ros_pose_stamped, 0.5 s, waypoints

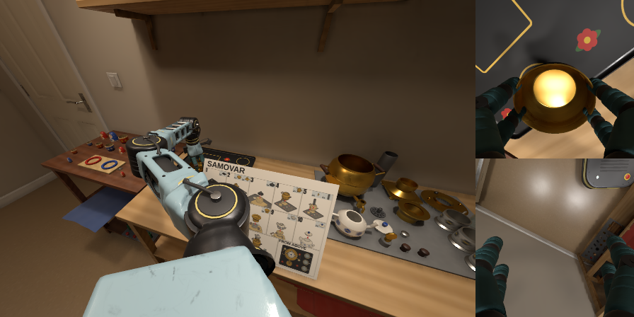R 329 -477 1136, 0 0 -100, 0 100 0, 112, tips 19 -66 131, 19 66 131, -19 66 131, -19 -66 131. L 0 753 883, 2 0 -100, 31 -95 1, 71, tips 19 43 131, 19 -44 131, -19 -43 131, -19 43 131. Base. Head 78 36. Camera 68 87 1386, 17 79 -59, 98 -21 0
right_pose: {position: {x: 0.3295, y: -0.4769, z: 1.1359}, orientation: {x: 0.000, y: -1.000, z: -0.001, w: 0.000}}
right_gripper: {position: 0.1117}
right_thumb: {thumb_x: 0.0186, thumb_y: -0.0659, thumb_z: 0.1312}
right_index: {index_x: 0.0186, index_y: 0.0657, index_z: 0.1312}
right_middle: {middle_x: -0.0186, middle_y: 0.0657, middle_z: 0.1312}
right_ring: {ring_x: -0.0186, ring_y: -0.0657, ring_z: 0.1312}
left_pose: {position: {x: -0.0002, y: 0.7531, z: 0.8828}, orientation: {x: 0.987, y: 0.158, z: 0.010, w: 0.003}}
left_gripper: {position: 0.0710}
left_thumb: {thumb_x: 0.0189, thumb_y: 0.0428, thumb_z: 0.1307}
left_index: {index_x: 0.0186, index_y: -0.0444, index_z: 0.1313}
left_middle: {middle_x: -0.0186, middle_y: -0.0429, middle_z: 0.1313}
left_ring: {ring_x: -0.0186, ring_y: 0.0428, ring_z: 0.1311}
base: {forward: 0.0000, left: 0.0000, turn_left: 0.000}
head: {pan: 1.362, tilt: 0.625}

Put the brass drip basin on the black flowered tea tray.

right_pose: {position: {x: 0.3296, y: -0.4770, z: 1.1358}, orientation: {x: -0.001, y: -1.000, z: 0.000, w: 0.000}}
left_pose: {position: {x: -0.0234, y: 0.7715, z: 0.8475}, orientation: {x: 0.985, y: 0.172, z: 0.008, w: -0.002}}
left_gripper: {position: 0.0566}
left_thumb: {thumb_x: 0.0186, thumb_y: 0.0269, thumb_z: 0.1297}
left_index: {index_x: 0.0216, index_y: -0.0194, index_z: 0.1283}
left_middle: {middle_x: -0.0156, middle_y: -0.0199, middle_z: 0.1283}
left_ring: {ring_x: -0.0156, ring_y: 0.0188, ring_z: 0.1282}
base: {forward: 0.0001, left: -0.0001, turn_left: 0.000}
